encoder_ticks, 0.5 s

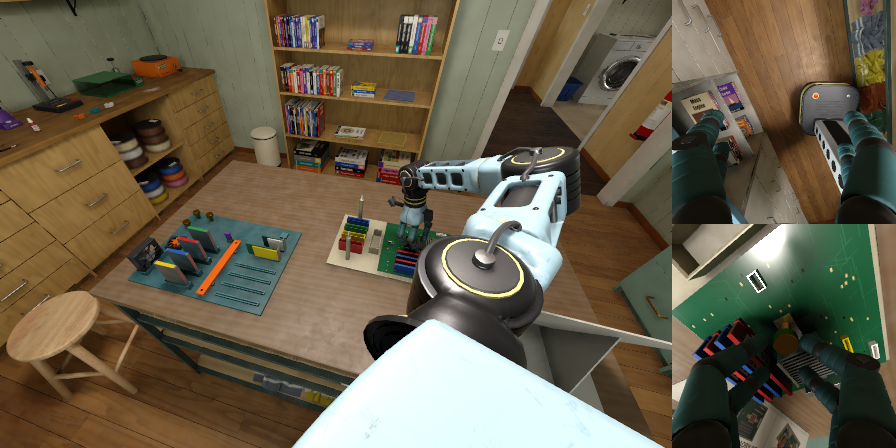R joints 86 104 -116 79 -87 73 -104, 207 -646 74, -22 4 -97, -19 -98 1, 30, tips 19 -23 131, 19 23 131, -19 23 131, -19 -22 131. L joints 99 104 -96 139 -90 93 -55, 300 357 231, 0 0 -100, 0 -100 0, 112, tips 19 66 131, 19 -66 131, -19 -66 131, -19 66 131. Torso joints 757. Base. Head -55 44. Camera 99 -68 661, 41 -59 -70, -82 -57 0
3026,3227,725,2946,1063,2877,860,30,19,-23,131,19,23,131,-19,23,131,-19,-22,131,3169,3227,953,3627,1024,3103,1424,112,19,66,131,19,-66,131,-19,-66,131,-19,66,131,757,0,0,2048,1423,2549

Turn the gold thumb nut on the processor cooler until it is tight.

3004,3268,749,3039,929,2816,410,20,19,-18,131,19,19,131,-19,19,131,-19,-17,131,3170,3227,954,3626,1026,3104,1425,112,19,66,131,19,-66,131,-19,-66,131,-19,66,131,756,0,0,2048,1424,2549
